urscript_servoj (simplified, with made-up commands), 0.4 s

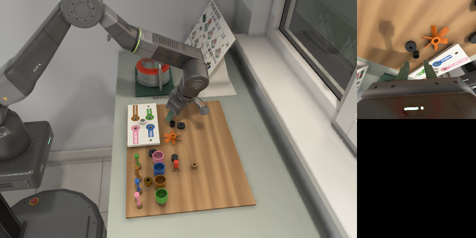R joints -5 57 59 19 80 45, 629 62 64, -28 29 -91, -71 -70 0, 38. Torso joints 458. Base. Camera 541 -761 773, 10 74 -66, 99 -12 0
servoj([-0.0945, 1.0011, 1.0260, 0.3255, 1.3934, 0.7849])
rq_move(166)
set_torso([0.458])
set_base([0.000, 0.000, 0.0000])

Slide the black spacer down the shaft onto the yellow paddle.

servoj([-0.0940, 1.0514, 1.0344, 0.3295, 1.3367, 0.7653])
set_base([0.000, 0.000, -0.0003])
